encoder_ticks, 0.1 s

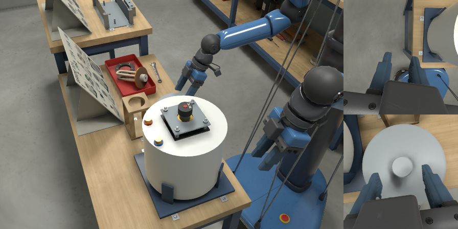R joints 18 -20 98 6 -51 -11, 389 -297 850, 47 -7 -88, -15 -99 0, 66. L joints 6 6 118 9 -104 -21, 517 227 1083, 36 -12 -93, -32 -95 0, 30. Torso joints 836. Base. Camera 955 526 1691, -38 -61 -69, -85 52 1
2251,1821,3168,2112,1472,1919,66,2118,2117,3391,2156,870,1809,30,836,0,0,2048

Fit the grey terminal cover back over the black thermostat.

2250,1831,3147,2113,1482,1918,62,2117,2117,3390,2156,870,1810,30,836,0,0,2048
